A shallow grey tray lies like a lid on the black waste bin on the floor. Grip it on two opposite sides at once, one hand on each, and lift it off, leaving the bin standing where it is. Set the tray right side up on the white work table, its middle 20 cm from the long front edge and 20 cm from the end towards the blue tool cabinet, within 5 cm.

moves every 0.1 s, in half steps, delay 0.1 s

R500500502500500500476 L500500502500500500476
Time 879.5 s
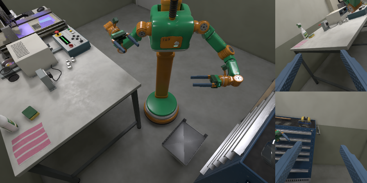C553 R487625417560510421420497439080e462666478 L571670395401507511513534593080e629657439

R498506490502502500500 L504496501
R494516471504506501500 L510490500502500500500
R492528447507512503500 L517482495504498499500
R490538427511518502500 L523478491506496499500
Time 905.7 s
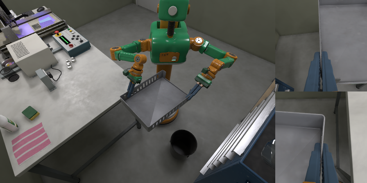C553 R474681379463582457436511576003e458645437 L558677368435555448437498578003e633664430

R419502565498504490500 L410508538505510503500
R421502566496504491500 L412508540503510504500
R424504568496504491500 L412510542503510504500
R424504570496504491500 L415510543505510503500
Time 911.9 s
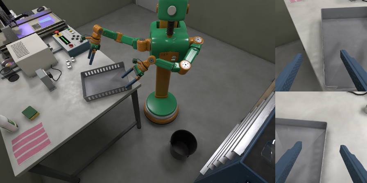C553 R401678455454583469462514592080e456661502 L466688412421555474466496594080e563665419

hold
hold
hold
hold
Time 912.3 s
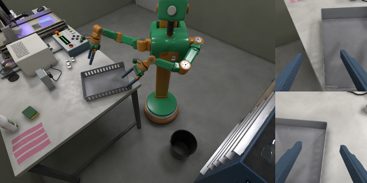C553 R401678455454583469462514592080e456661502 L466688412421555474466496594080e563665419

done
